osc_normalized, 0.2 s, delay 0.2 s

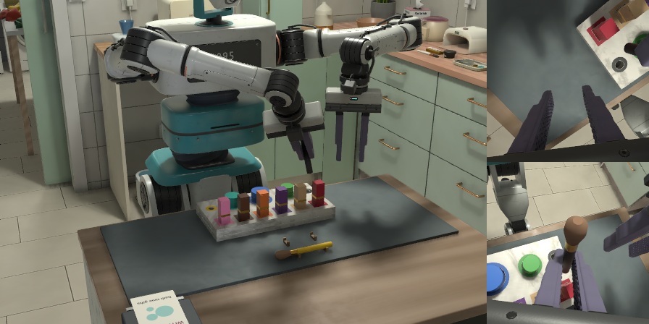R 402 106 154, -43 46 -78, 50 84 22, 13. L 411 224 132, 0 0 -100, -50 -86 0, 43. Base. Camera 1631 -549 698, -86 35 -38, 38 93 -1

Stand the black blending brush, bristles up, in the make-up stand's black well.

[-0.050, 0.036, -0.098, -0.048, 0.139, -0.133, 0.94, 0.000, 0.000, 0.000, 0.000, 0.000, 0.000, 0.33, 0.000, 0.000, 0.000]
